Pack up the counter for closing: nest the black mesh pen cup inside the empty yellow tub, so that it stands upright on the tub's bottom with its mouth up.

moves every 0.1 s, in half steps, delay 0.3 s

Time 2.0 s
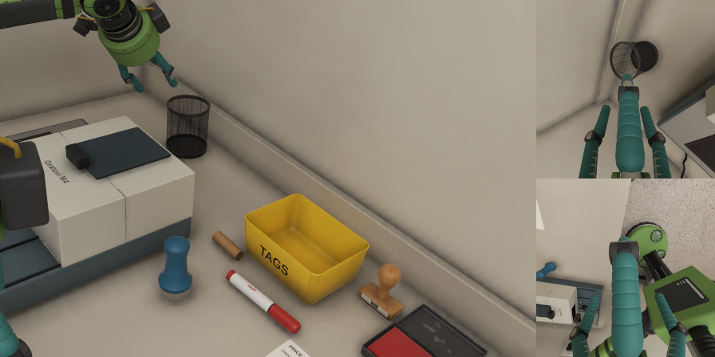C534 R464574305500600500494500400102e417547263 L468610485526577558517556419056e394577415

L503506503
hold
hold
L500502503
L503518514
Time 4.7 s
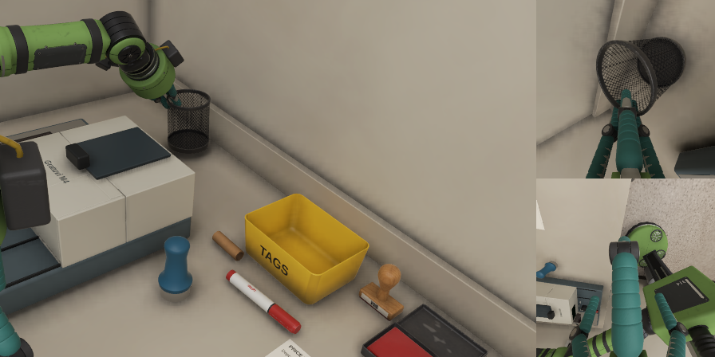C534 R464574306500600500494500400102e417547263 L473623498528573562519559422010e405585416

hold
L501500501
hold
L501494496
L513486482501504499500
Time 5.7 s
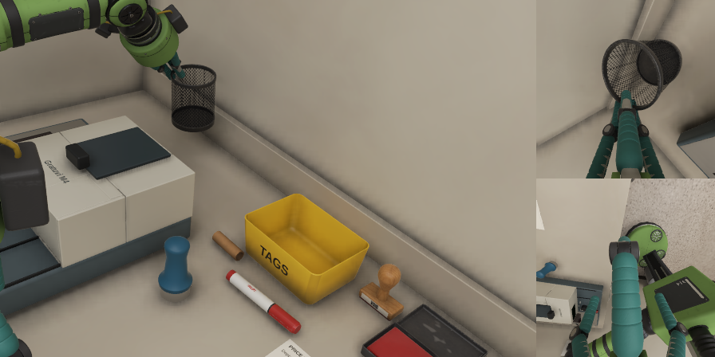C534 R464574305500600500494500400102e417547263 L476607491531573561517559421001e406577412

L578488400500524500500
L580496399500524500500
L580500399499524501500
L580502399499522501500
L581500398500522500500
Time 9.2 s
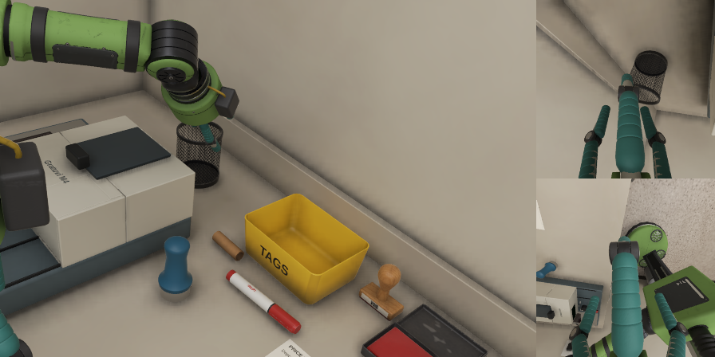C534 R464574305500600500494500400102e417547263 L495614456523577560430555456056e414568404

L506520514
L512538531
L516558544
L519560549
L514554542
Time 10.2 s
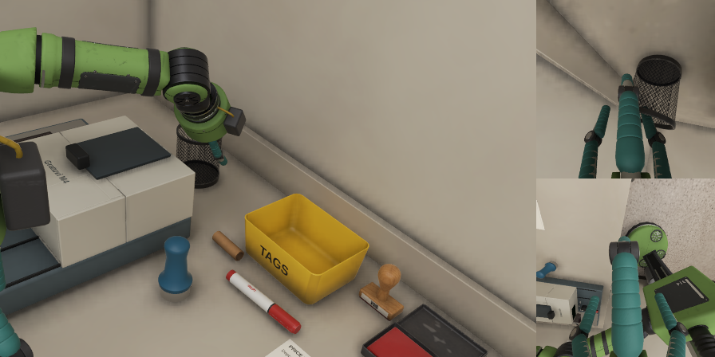C534 R464574305500600500494500400102e417547263 L498627466523577560430555455056e421577405

L500500500501500501460
L500500500500500500460
L500500500500500500460
L500498500500500500479
hold
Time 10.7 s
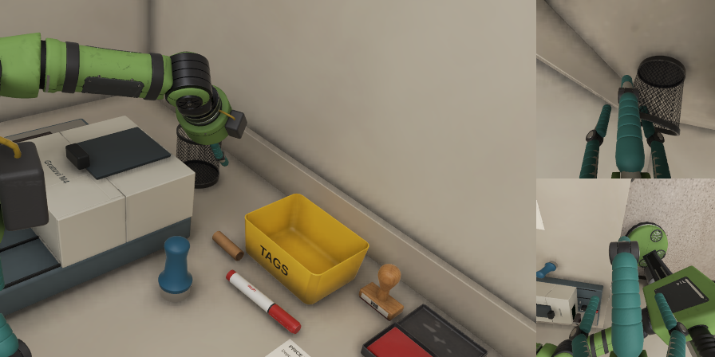C534 R464574305500600500494500400102e417547263 L499628467523577560429555456044e422578405

L500500500
hold
hold
hold
L504464496
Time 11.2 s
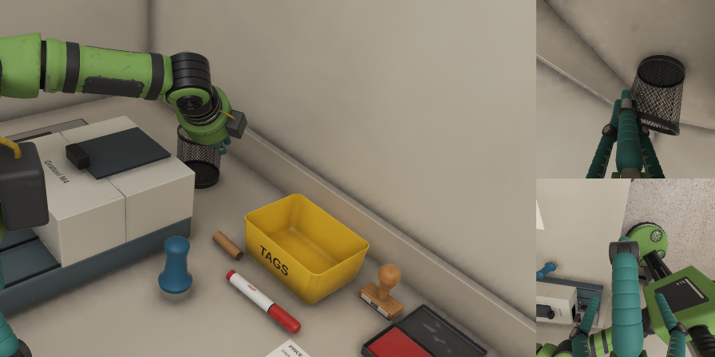C534 R464574305500600500494500400102e417547263 L499628467523577560429555456008e422578405

L507428490
L511396486
L510400484
L507432490
L504470496
hold
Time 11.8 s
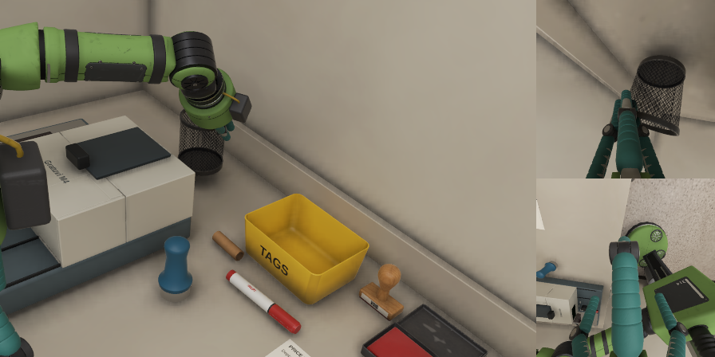C534 R464574305500600500494500400102e417547263 L500618466523577560429555456008e423576402

hold
hold
L499498499
hold
L506494491500504500500
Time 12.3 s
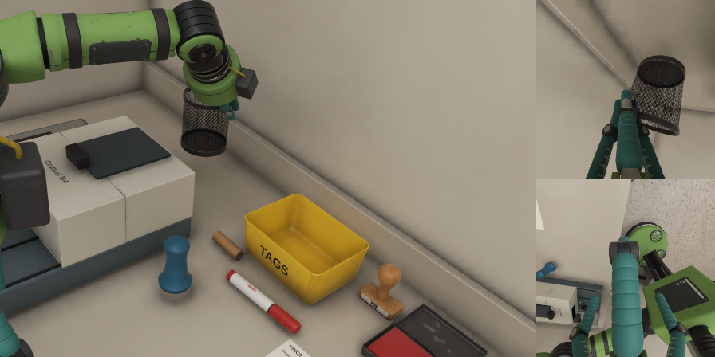C534 R464574305500600500494500400102e417547263 L501610465523577560429555456008e426574399

L517484474500510500500
L534472449500520500500
L547464426500528500500
L557464410500534500500
L563470405500536500500
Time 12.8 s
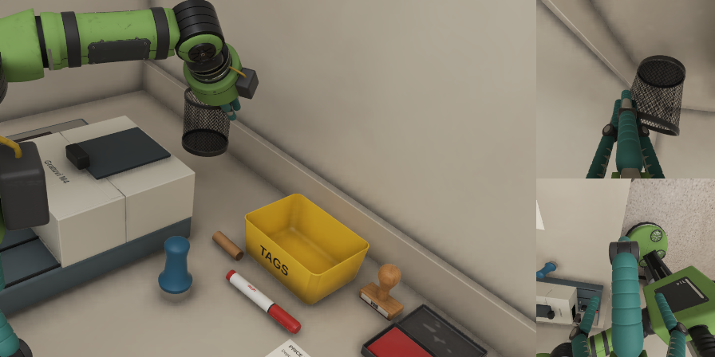C534 R464574305500600500494500400102e417547263 L502609463524577559428555457008e426573399

L564480403500536500500
L564490403500536500500
L563496402500538500500
L563500402500538500500
L561500403500536500500
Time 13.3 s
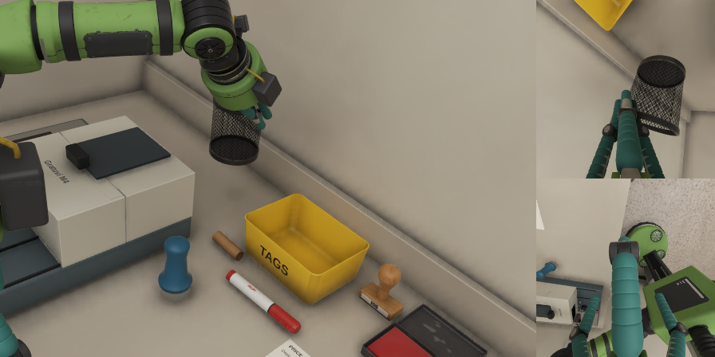C534 R464574305500600500494500400102e417547263 L515602444538577552420555477008e426568395

L563502405499536499500
L560506410499534499500
L553512420500532500500
L543514433500528500500
L532514447500522500500
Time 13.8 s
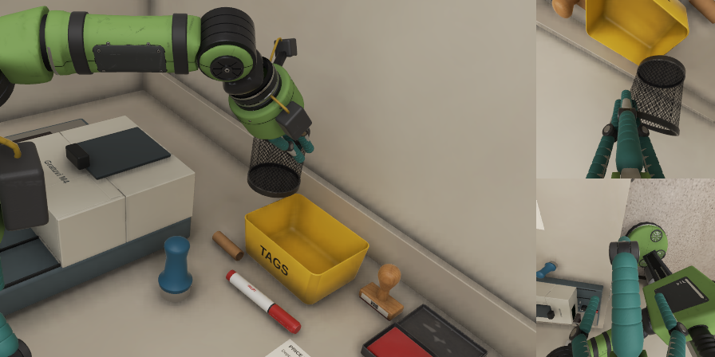C534 R464574305500600500494500400102e417547263 L529601422551577538417555501008e431568390

L520512466500514500500
L510506482
L503502494
hold
hold
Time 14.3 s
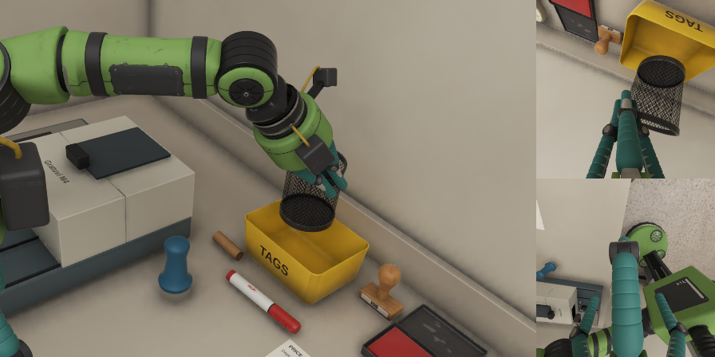C534 R464574305500600500494500400102e417547263 L538604407558577527419555517008e436570386

hold
L500524500e494498503
L500552500
L500578500
L500586503
L499580501
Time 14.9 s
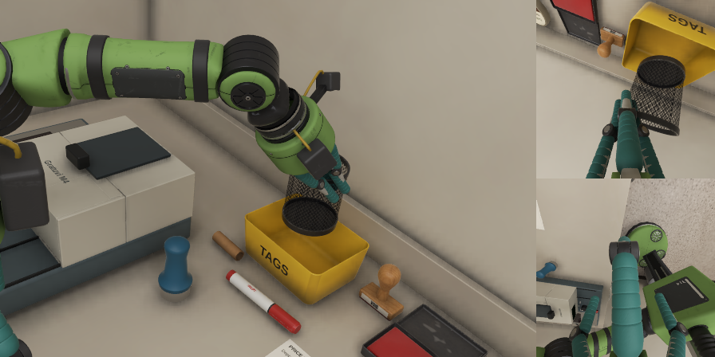C534 R464574305500600500494500400102e417547263 L539606406558577527419555518008e437571386

L499566501
L499546499
L499530499
L500514497
hold
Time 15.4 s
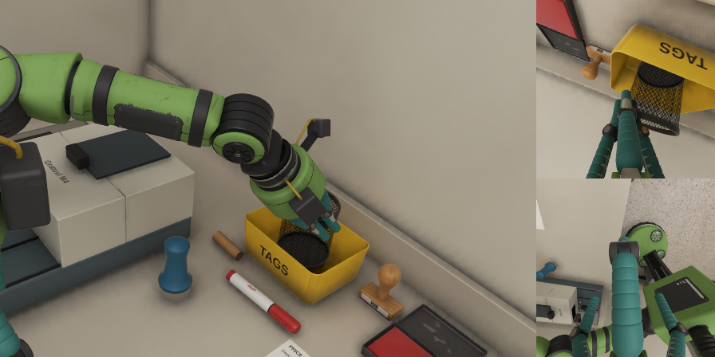C534 R464574305500600500494500400102e417547263 L539624407558577527419555518008e436575390

hold
L500500500500500500520
hold
hold
hold
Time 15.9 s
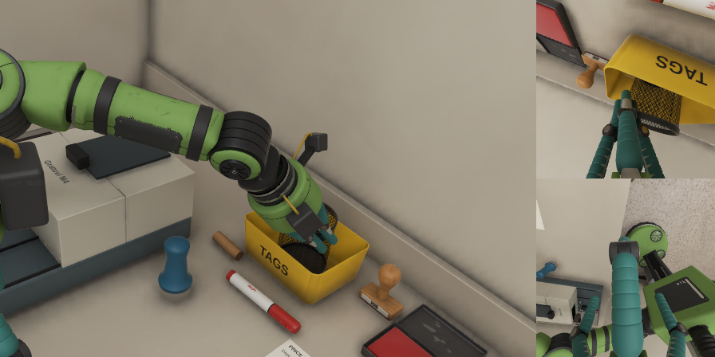C534 R464574305500600500494500400102e417547263 L539627406558577527419555518008e436575390

L497498500
L487484496
L476464490
L459436482
L449416475500500500540
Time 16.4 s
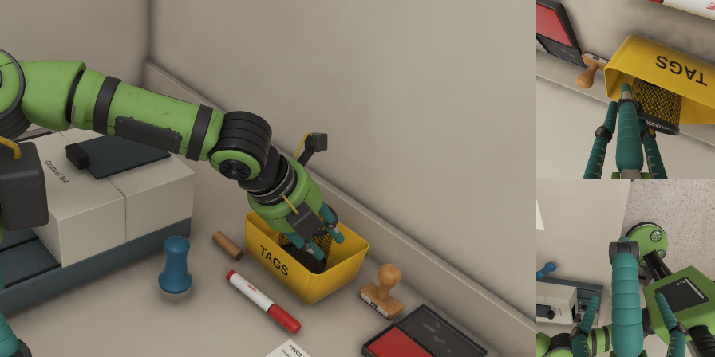C534 R464574305500600500494500400102e417547263 L538627406558577527419555518028e436575390

L443402472500500500540
L442402474500500500540
L450414479500500500540
L460432483500500500529
L477460489
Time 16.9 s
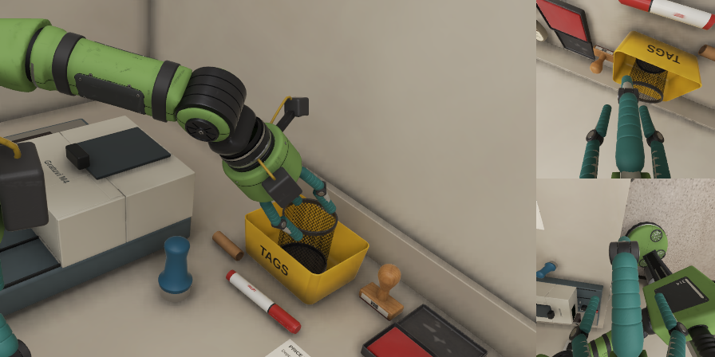C534 R464574305500600500494500400102e417547263 L529611402559576527419556518064e427566393

L491482494
L499496499500500503500
hold
hold
hold
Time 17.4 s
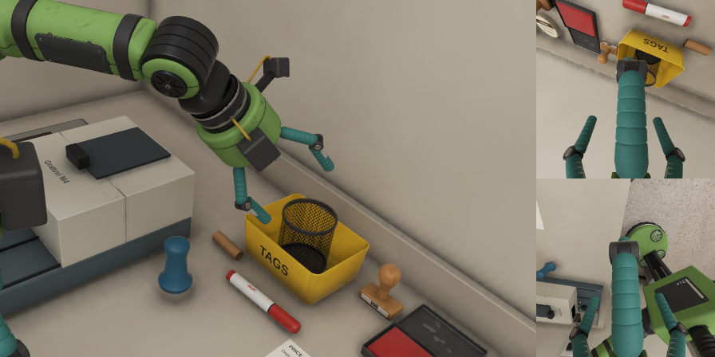C534 R464574305500600500494500400102e417547263 L522599399559576527419556518102e419560394

L500500500
hold
hold
hold
hold
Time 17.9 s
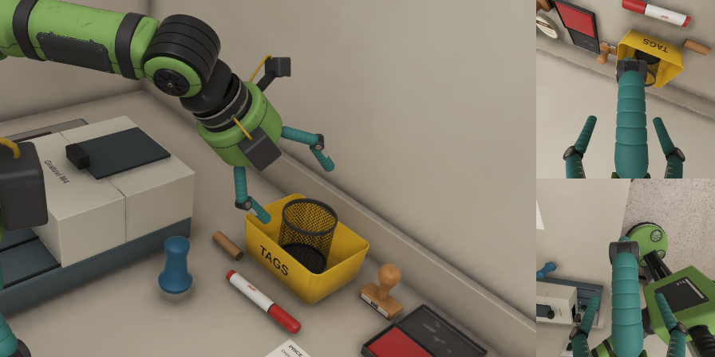C534 R464574305500600500494500400102e417547263 L522599399558577527419555518102e420560394

hold
hold
hold
hold
hold
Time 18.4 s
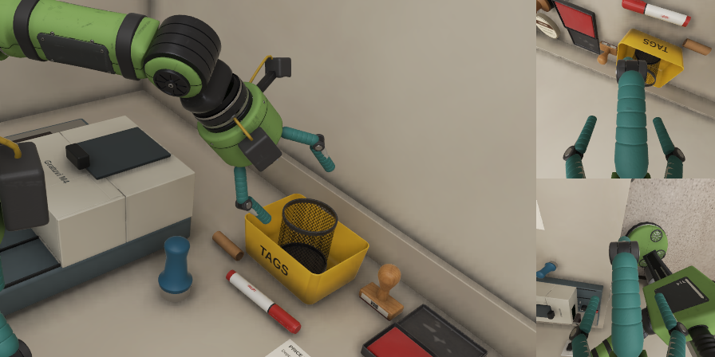C534 R464574305500600500494500400102e417547263 L522599399558577527419555518102e420560394

done
